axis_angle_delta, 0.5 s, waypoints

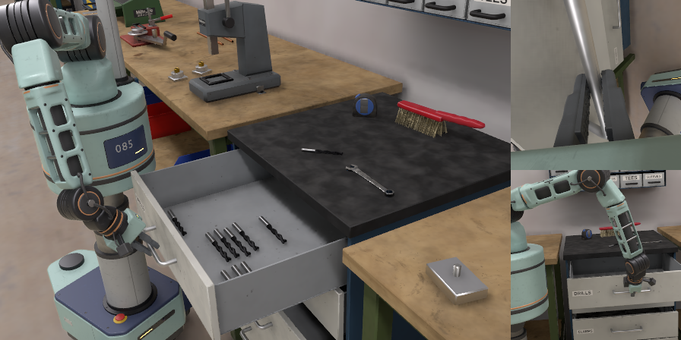R 500 -208 50, 25 57 -79, -33 -72 -62, 12. Camera 1360 -829 773, -58 68 -45, 78 63 -6

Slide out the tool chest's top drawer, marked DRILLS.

position: 0.0 0.0 -0.1; rotation: -0.97 -0.23 -0.02 0.7; gripper: 2.6
